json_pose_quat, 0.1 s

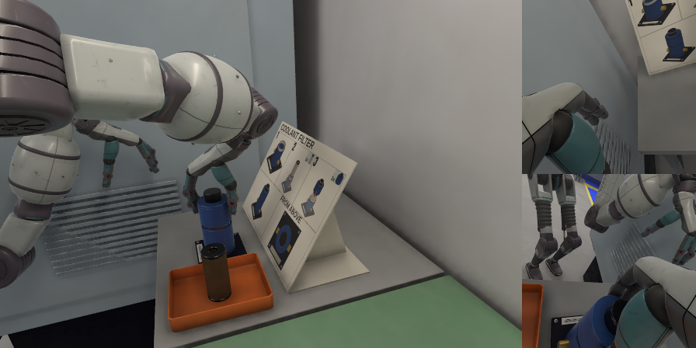R 710 -387 130, -1 -1 -100, -47 88 -1, 71, tips 21 9 153, 30 101 154, 6 100 154. L 643 -74 161, 0 0 -100, -100 0 0, 119, tips 21 14 152, 30 -130 154, 6 -130 154. Base. Camera 332 -1001 481, 62 70 -36, 73 -68 -7
{"right": {"position": [0.710, -0.387, 0.130], "rotation": [0.005, 0.243, -0.970, 0.005], "gripper": 0.071, "thumb": [0.021, 0.009, 0.153], "index": [0.030, 0.101, 0.154], "middle": [0.006, 0.100, 0.154]}, "left": {"position": [0.643, -0.074, 0.161], "rotation": [0.000, -0.707, 0.707, -0.001], "gripper": 0.119, "thumb": [0.021, 0.014, 0.152], "index": [0.030, -0.130, 0.154], "middle": [0.006, -0.130, 0.154]}, "base": [0.000, 0.000, 0.000]}

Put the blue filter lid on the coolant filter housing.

{"right": {"position": [0.710, -0.385, 0.129], "rotation": [-0.001, 0.036, -0.999, 0.003], "gripper": 0.056, "thumb": [0.022, 0.029, 0.152], "index": [0.030, 0.092, 0.154], "middle": [0.006, 0.095, 0.153]}, "left": {"position": [0.643, -0.073, 0.161], "rotation": [0.001, -0.707, 0.707, -0.001]}}
